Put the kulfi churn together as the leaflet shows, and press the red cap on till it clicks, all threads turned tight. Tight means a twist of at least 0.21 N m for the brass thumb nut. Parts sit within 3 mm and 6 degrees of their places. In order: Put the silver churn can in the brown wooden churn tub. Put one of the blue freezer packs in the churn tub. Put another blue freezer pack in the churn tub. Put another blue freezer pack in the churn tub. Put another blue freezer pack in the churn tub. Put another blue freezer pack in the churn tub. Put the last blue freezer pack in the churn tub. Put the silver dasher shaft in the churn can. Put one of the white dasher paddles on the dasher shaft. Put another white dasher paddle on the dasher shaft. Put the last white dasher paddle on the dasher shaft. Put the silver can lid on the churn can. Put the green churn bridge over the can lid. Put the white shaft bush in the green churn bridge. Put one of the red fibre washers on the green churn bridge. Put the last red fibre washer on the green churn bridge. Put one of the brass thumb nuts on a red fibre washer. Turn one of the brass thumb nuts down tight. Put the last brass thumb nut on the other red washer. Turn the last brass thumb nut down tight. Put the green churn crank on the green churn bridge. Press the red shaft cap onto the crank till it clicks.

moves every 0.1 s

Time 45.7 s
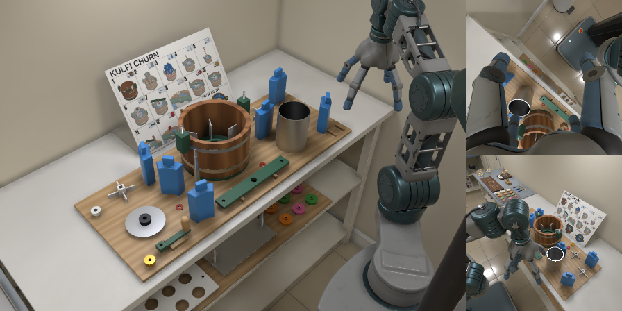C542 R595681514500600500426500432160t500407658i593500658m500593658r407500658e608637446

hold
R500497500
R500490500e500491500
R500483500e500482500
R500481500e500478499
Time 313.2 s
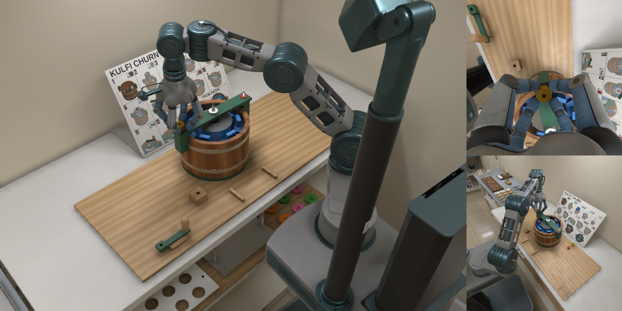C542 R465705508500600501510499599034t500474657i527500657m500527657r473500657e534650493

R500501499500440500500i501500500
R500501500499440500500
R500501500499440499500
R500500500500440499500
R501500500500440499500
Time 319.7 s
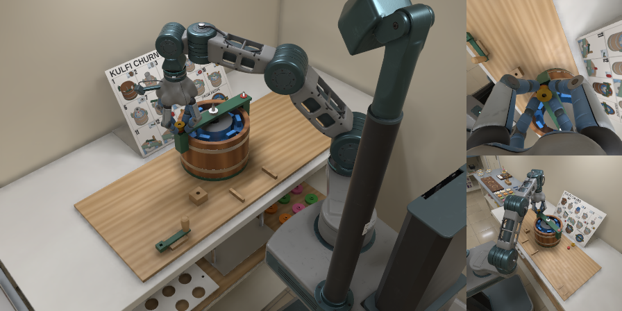C542 R465705508500600500539500592032t500475656i525500657m500526657r474500657e534650492

R500502500500442500500i502500500m500501500r499500500
R500501500500442500500t500499500i502500500r499500500
R501501500499442500500t500498500m500502500r499500500
R500501500499441499500r499500500
R500500499500441499500
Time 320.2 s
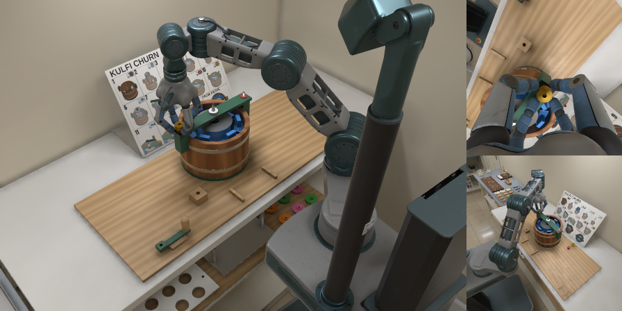C542 R465705508500600500437500578036t500472657i527500657m500527657r473500657e533649495

R500500500500442500500
R500500500500442500500e489499508
R500501500500442499500
R500501500500442499500
R501501500499442499500
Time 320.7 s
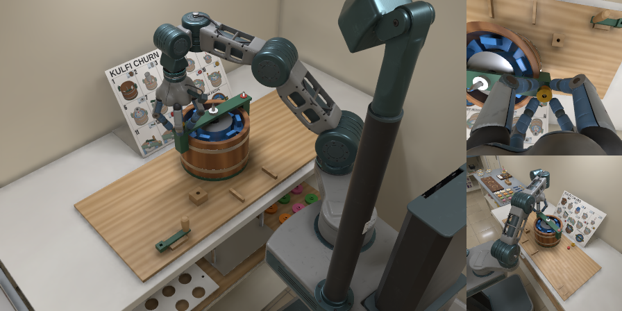C542 R464705508500600501400500491037t500472657i528500657m500528657r473500657e527649499

R501500500500442499500e496498501
R500500500500442499500e500500499
R500500500500442500500
R499500500500442500500e499500500
R499500500500441500500e502500499
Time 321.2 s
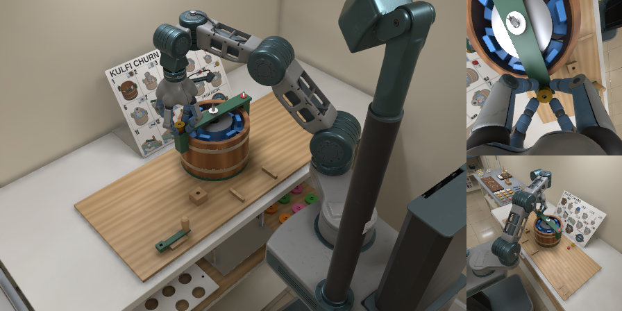C542 R464705508500600500471500404037t500472657i528500657m500528657r473500657e526649499

R502499500500441500500e501500500
R501500500500441500500e501501500
R499500500501442500500e501500499
R500499500500442501500e501501500
R500499500500447501500e500502501
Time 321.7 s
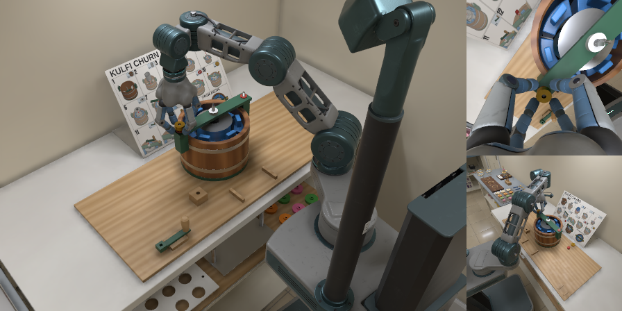C542 R465705508500600500571500429037t500472657i528500657m500528657r473500657e526649499

R500500500500467500500
hold
hold
hold
R500500500500503500500t500506500i495500500m500494500r504500500
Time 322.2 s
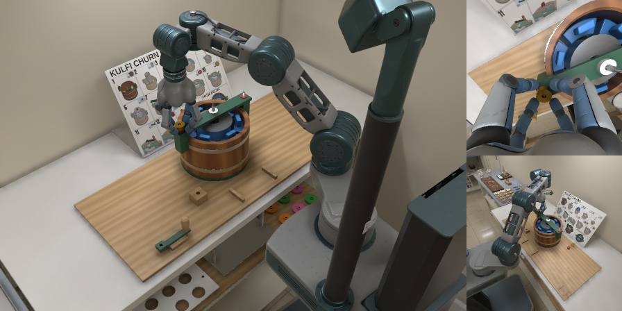C542 R465705508500600500588500452037t500472657i528500657m500528657r473500657e526649499

R500500500500506500500t500509500m500491500
R500500500500513500500t500504500r504500500
R500500500500522500500t500499500i495500500m500496500r504500500
R501500500500537500500i495500500m500501500r504500500
R500500500500551500500t500501500i499500500m500499500r499500500
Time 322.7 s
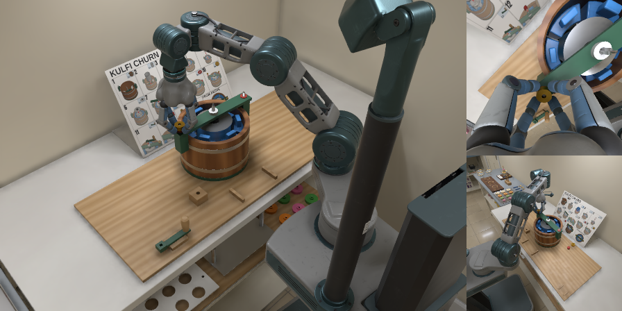C542 R465705508500600500566500425028t500476657i522500658m500523658r477500658e527649499

R500500500500558500500t500513495i483500491m500481491r517500492
R500500500500559500500t500524488i467500478m500465478r534500479
R500500500501558500500t500530481i457500466m500455466r544500467
R500499500501558500500i458500467
R500499500500558501500
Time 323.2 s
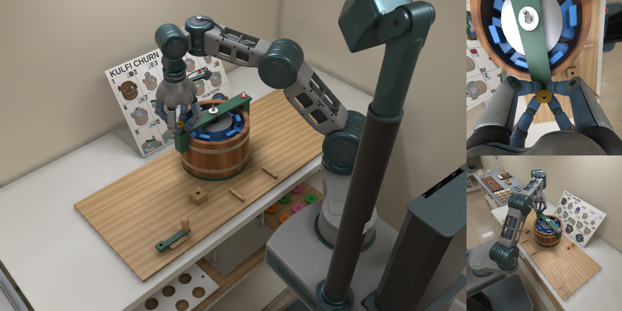C542 R465705508500600500476500403022t500479656i520500656m500520657r479500657e532649496

R500499501500558501500i459500468
R500499501500559500500
R500499501500559500500
R500499500500557500500
R500499501500556500500
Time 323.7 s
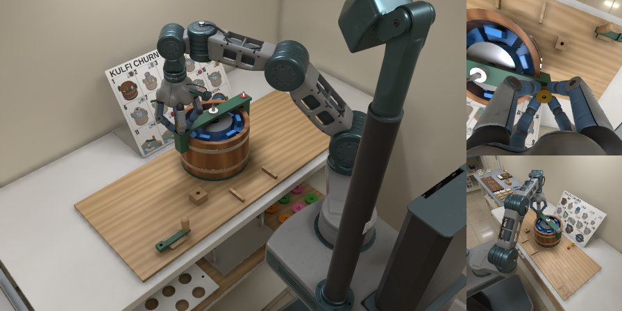C542 R465705507499600500401499486022t500479656i520500657m500520657r479500657e535648492

R500499501500557499500
R500499501500558499500
R501499501500558500500e492508490
R501499501500558501500
R501499500500558500500
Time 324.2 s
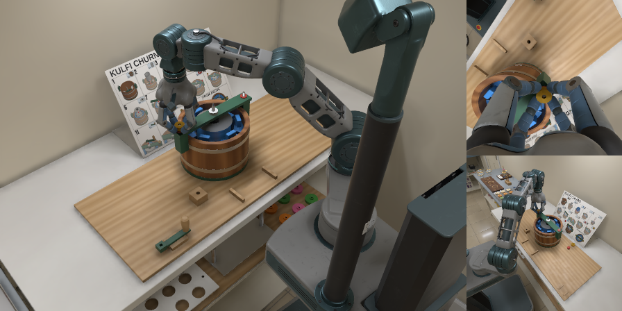C542 R464705508499600500440500580022t500479656i520500657m500520657r479500656e532650488

R501499500500559499500
R501499500500559500500
R501499500501558500500
R501499500500558499500
R501499500500559499500
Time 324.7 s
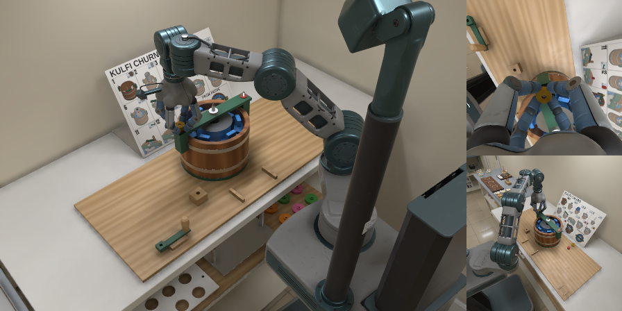C542 R464705508500600500532500595022t500479656i520500657m500520657r479500657e526650485

R501499500500559500500
R501499500500557500500e491499498
R501499500500548500500
R501499500500537500500e501498500
R501499500500532500500
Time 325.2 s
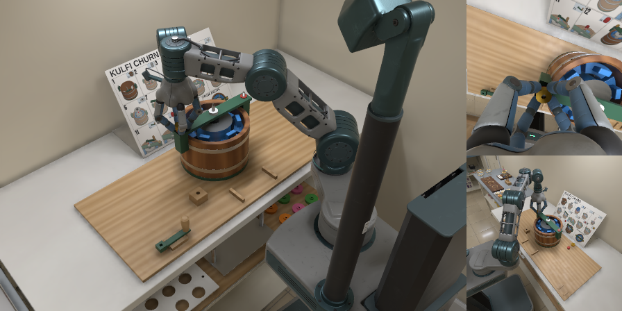C542 R464706508500600500598500522022t500479656i520500656m500520657r478500657e522649485

R501499499500529500500e500499499
R499500499500520500500i461500470m500459467
hold
hold
Rt500523487i467500478m500464475r535500477
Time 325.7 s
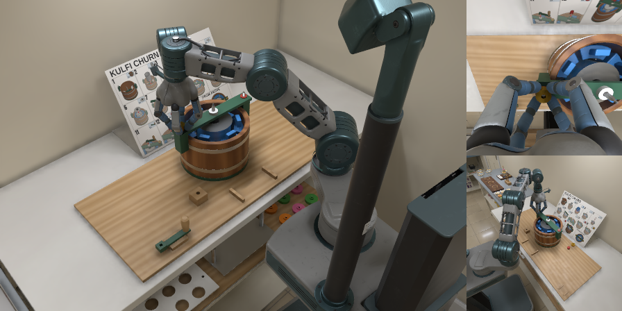C542 R465705508500600500600500495021t500479656i519500656m500519657r479500657e522649484

Rt500509496i486500493m500485492r515500493
Rt500499500i501500500m500501500r499500500
Rt500497500i503500500m500503500r497500500
Rt500495500i504500500m500504500r495500500
R500500500t500493501i508500500m500509500r493500500
Ri509500500m500509500
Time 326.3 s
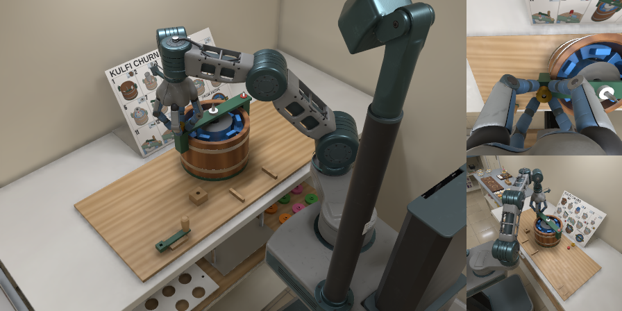C542 R465705508500600500600500494032t500473656i525500657m500525657r474500657e522649484

Ri506500501m500506500
Rm500502500
hold
hold
R500493500t500499500i501500500m500501500r499500500
R501486501500498500500
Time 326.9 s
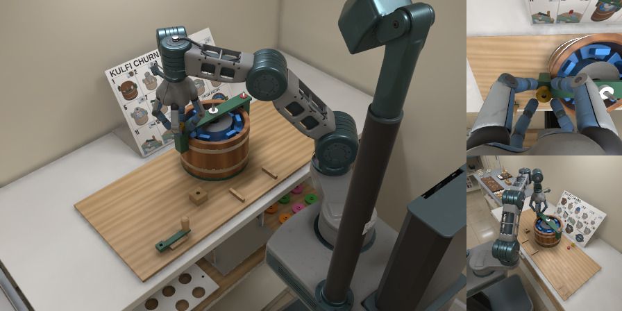C542 R465704508500600500600500494042t500470657i531500658m500531657r470500657e522648484

R502482508500489500500t500499500
R504481518500479500500
R508487533500470500500
R511494544501464500500
R512499550500461500500
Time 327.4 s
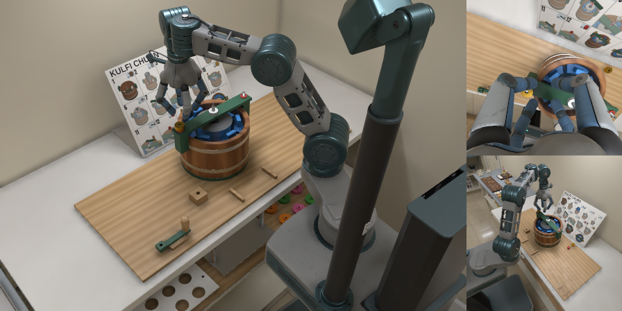C542 R468697520500600500594500535044t500469657i532500658m500532657r469500657e527641489

R512500549500461500500
R513502548500461501500
R515503546500461501500
R519507544500461501500
R520510541500461501500
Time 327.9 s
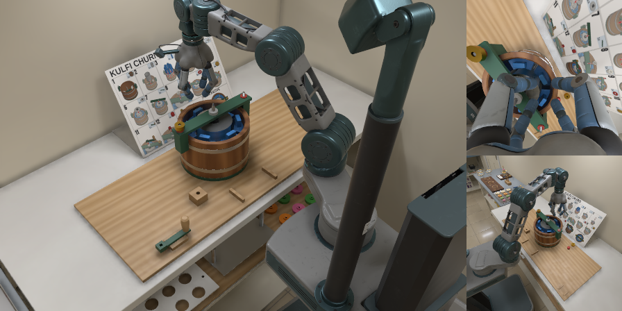C542 R476700545500600500546500589044t500469657i532500658m500532657r469500657e531643501

R524513539501461500500e520510525
R526516537501461501500e519504522
R528519533500461501500e519504520
R530523532500461500500e518509517
R532524532500461500500
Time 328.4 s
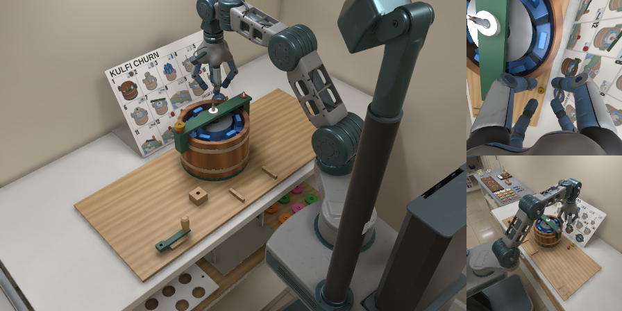C542 R488708562500600500483500598044t500469657i532500658m500532657r469500657e541647513

R532525530500460500500
R530527528500460500500
R527529525500461500500
R520533519501461500500
R513539512501461500500
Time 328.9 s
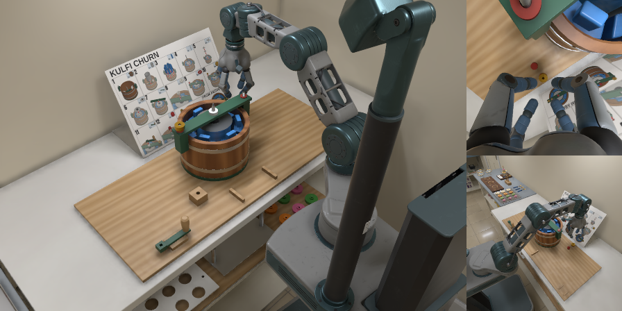C542 R504722577500600499421500562044t500469657i532500658m500532657r469500657e548653521

R506542505500463500500
R502540502500468500500e502516506
R499531500501478500500
R500520499501488500500
R500509499500495500500
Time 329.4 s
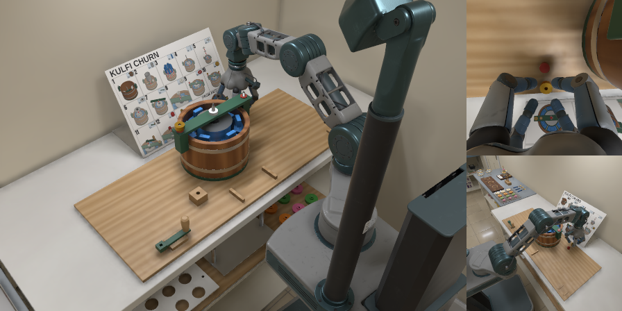C542 R506742579500600500400500510044t500469657i532500658m500532657r469500657e549659523

hold
hold
hold
hold
R498503500
R496506501
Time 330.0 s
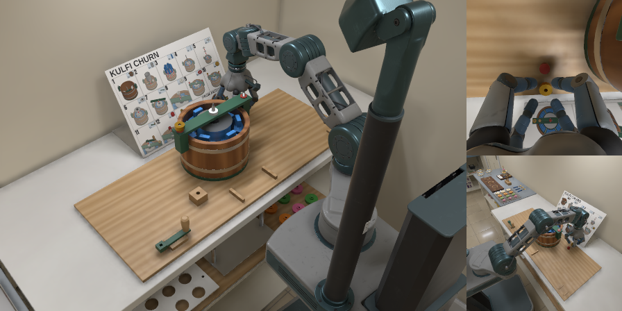C542 R506744579500600500400500509044t500469657i532500658m500532657r469500657e548660524

R496512501
R497516501
R499515500
R500510500
R500505500
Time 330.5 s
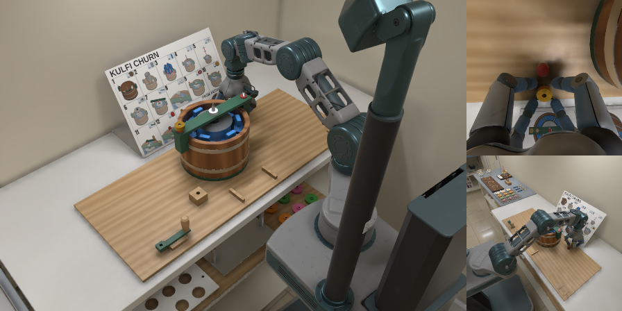C542 R505750579500600500400500509044t500469657i532500658m500532657r469500657e547663525

hold
hold
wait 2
Rt500506500i494500500m500494500r505500500
Rt500512500i488500500m500488500r511500500
Rt500512500i488500500r511500500
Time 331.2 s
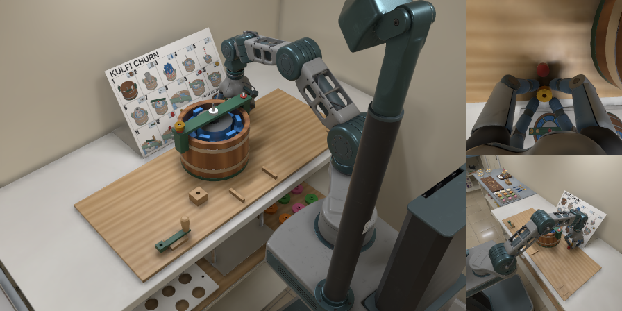C542 R505750580500600500400500509034t500474658i527500658m500527657r473500657e547663525

Rt500503499i495500498m500496499r504500499
Rt500512494i481500490m500481490r518500491
Rt500522486i466500477m500465477r533500478
Rt500529481i458500469m500458468r542500469
hold
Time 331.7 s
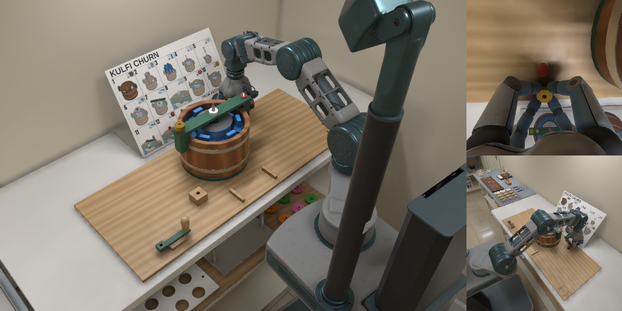C542 R505751580500600500400500509022t500480656i521500656m500521656r479500656e547663525

Rt500527483r540500470
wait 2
R500494499
R500486499500498500500
R500476500500488500500
R500468500500477500500
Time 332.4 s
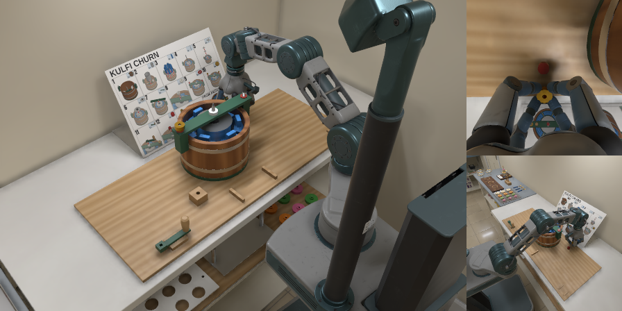C542 R505747579500600500400500506022t500480655i520500656m500521656r479500656e547661524

R500461500500469500500
R500457499500465500500
R501458495500463500500e505490493
R502460491500462500500e507490491
R504461485500462500500
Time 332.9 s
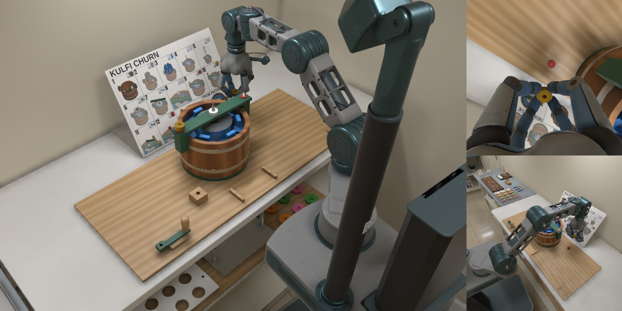C542 R505724578499600500419500442022t500480655i520500656m500521656r479500656e550654520

R504463480500463499500
R505466475500463499500
R506468472500462500500
R507468470499462500500
R507467470499462499500
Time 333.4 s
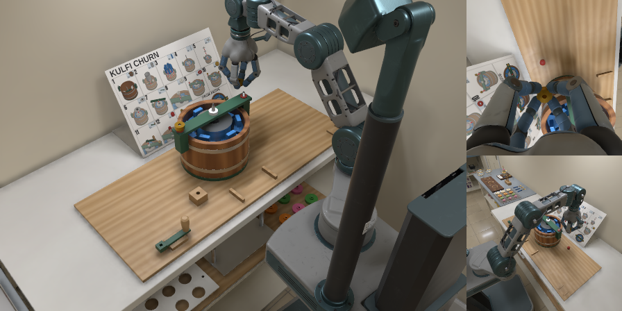C542 R508705564499600500475500403022t500480655i520500656m500521656r479500656e557645510

R506468470500463499500
R506470471500463500500
R506475474500465500500
R503483478499470499500e501476479
R502496488499480499500e501490491
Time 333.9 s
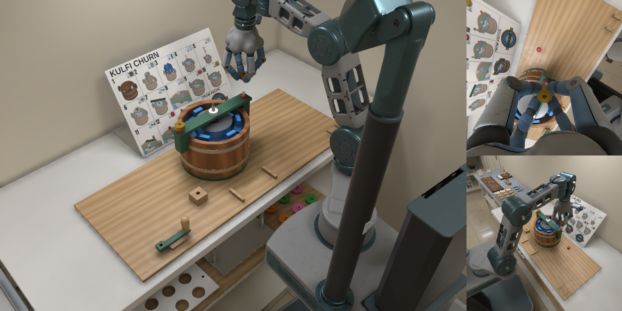C542 R511690550500600501538501408022t500480655i520500656m500521656r479500656e562635501

R501507496499489500500e504503503
R502509500
hold
R499501499500500500500
R500500499t500526484m500458468
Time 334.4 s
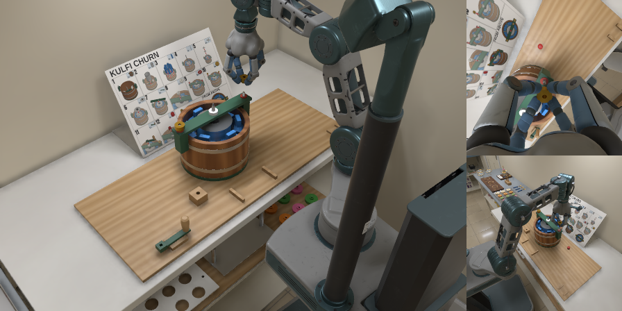C542 R511692549500600500547500412022t500480655i520500656m500521656r479500656e563636502

hold
hold
R499506500
R500512500
R501518500
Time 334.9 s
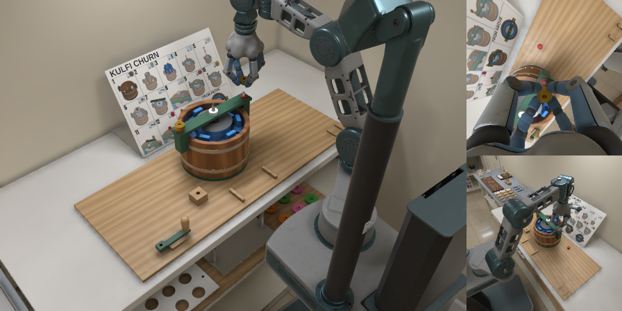C542 R511695549500600500547500412022t500480655i520500656m500521656r479500656e564639503

R500521500
R500518499
R500513500
R500506500
hold
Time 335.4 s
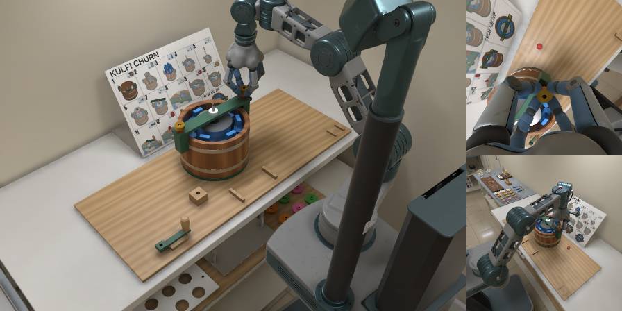C542 R511702549500600500547500412022t500480655i520500656m500521656r479500656e566647505

hold
hold
R500503500
R500506500
hold
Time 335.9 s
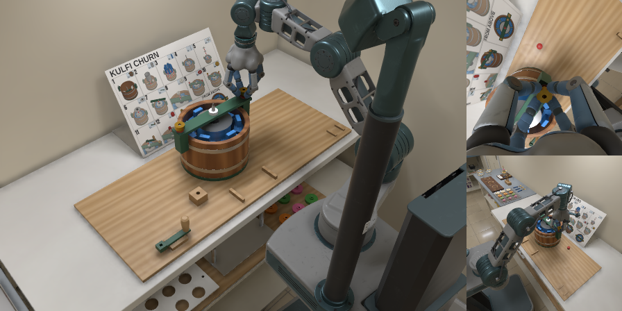C542 R511704549500600500547500412022t500480656i520500656m500521656r479500656e566648505

R501501500
hold
hold
R501501500500512500500
R501501500500526500500
R501501500500541500500
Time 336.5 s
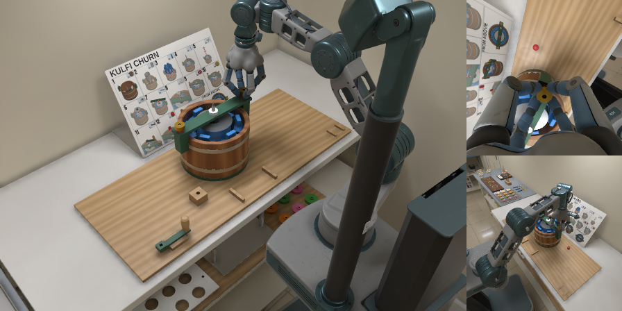C542 R511704549500600500524500403021t500480656i520500656m500521656r479500656e566648505

R501501500500552500500
R501501499500558500500e497497490
R501501499500559500500
R501501499500559499500
R501501499499559500500
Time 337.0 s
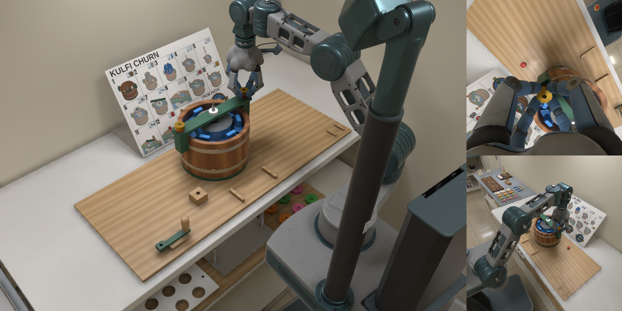C542 R511704549500600500435500424022t500480656i520500656m500521656r479500656e565647501

R501501499500559500500
R501501499500558500500
R500501499500558499500e502493500
R500501499500559499500
R500501499500559500500
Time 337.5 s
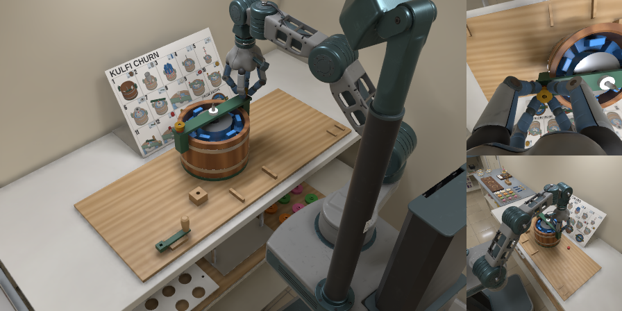C542 R511704549500600500405500531021t500480656i520500656m500521656r479500656e563648500

R500501499500558500500t500525485i460500470m500458467r540500469e502502501
R500501499500558500500
R500501499499558500500
R500501499499558500500e501503502
R500501499500558500500
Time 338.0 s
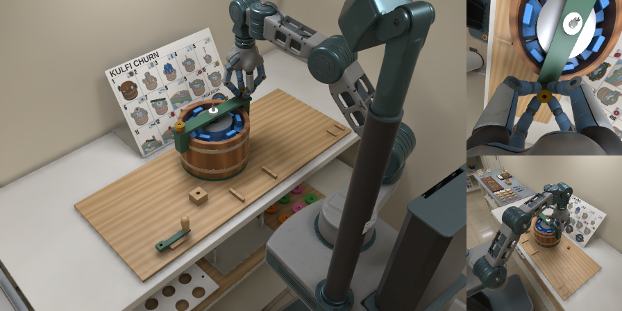C542 R511704549500600501482499598021t500480656i520500656m500521656r480500656e563648500

R500501500500558500500
R500501500499558500500e498501501
R499501500499558500500e507500504
R499501500500559500500
R500501500500559500500
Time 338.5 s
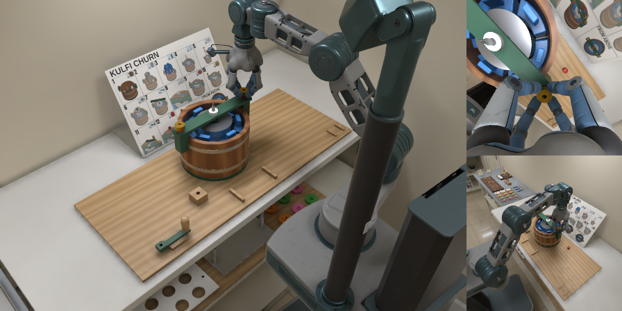C542 R511704549500600500578500562021t500480656i520500656m500521656r480500656e564647500

R500501501500558500500
R500501501500558501500
R500501501500558500500
R500501501500558500500
R500501501500554500500
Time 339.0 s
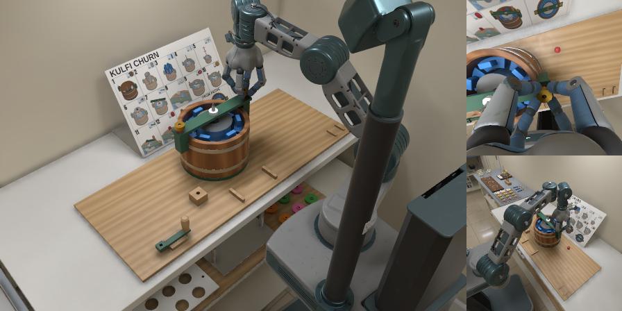C542 R511704549499600500592500462021t500480656i520500656m500521656r480500656e558649500

R500501500500534500500
R500501500500513499500
hold
hold
R500501500500496500500t500520489i468500479m500466477r532500478
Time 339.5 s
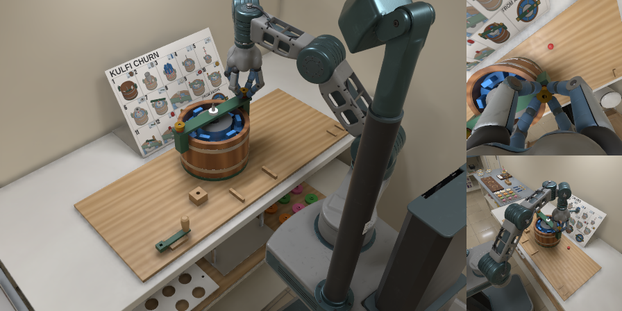C542 R511704549500600500582500443021t500480656i520500656m500521656r480500656e556648500

R500501500500493500500t500507497i488500494m500488494r512500494
R500501500500485500500t500499500i501500500m500501500r499500500
R500501500500476500500t500497500i503500500m500503500r497500500
R500501500500460500500t500497500i503500500m500503500r497500500
R500501500500446500500
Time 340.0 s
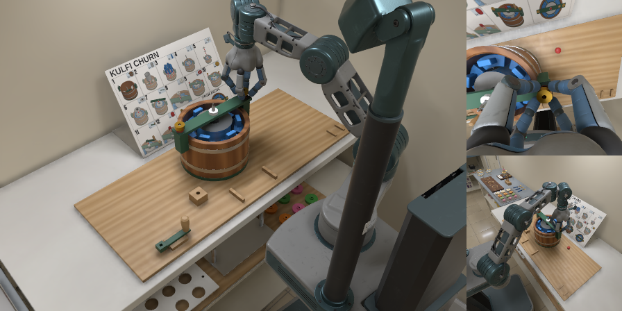C542 R511705549500600500599500486029t500476656i524500656m500525656r476500656e558648500

R500499500500440500500
R500498500500439501500
R500499500500439501500t500498500i502500500m500502500r498500500
R500499499500439501500t500497501i503500501r498500501
R500499500500440500500t500497501m500502501r497500501
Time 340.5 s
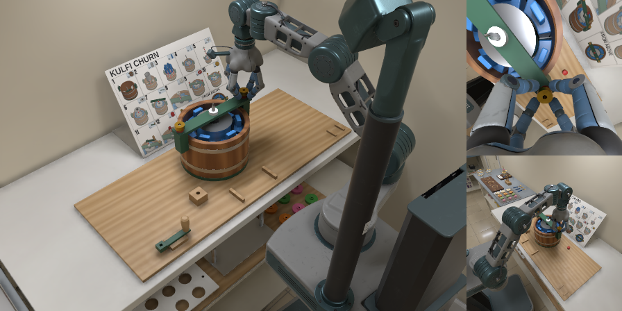C542 R511705548500600500555500584033t500474657i526500657m500526656r474500656e564648500

R500499500500440500500t500498501i502500501m500502501
R500498501500440500500t500498501
R500498501500440500500i501500500
R501501500500440500500i501500500
R500501500500440500500i501500500r499500501
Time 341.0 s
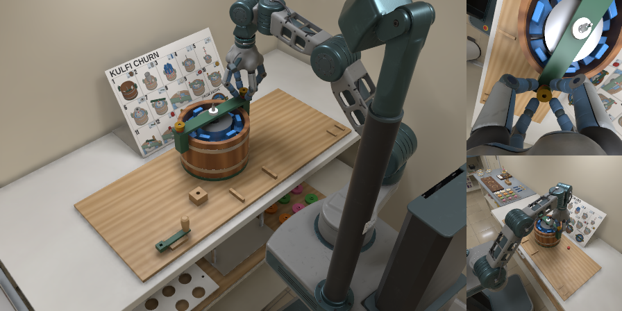C542 R511704549500600501449500586037t500472658i528500657m500528657r473500657e566649503

R500501499500440500500m500501500
R500500500499440500500e500497501
R500501500499441500500e501496495
R500500499500440500500
R500499499500440500500
